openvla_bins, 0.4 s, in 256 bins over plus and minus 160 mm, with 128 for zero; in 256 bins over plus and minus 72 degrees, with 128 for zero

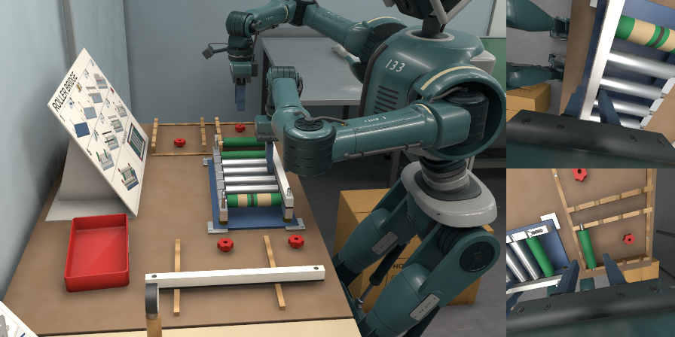R -36 -176 1475, -3 89 46, -11 -46 88, 44. L 59 -6 1290, -2 89 45, -99 3 -11, 29. Base. Camera 647, 3 -89 -45

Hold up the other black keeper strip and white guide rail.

128 128 128 128 128 128 103 128 131 130 128 128 128 68 128 128 128
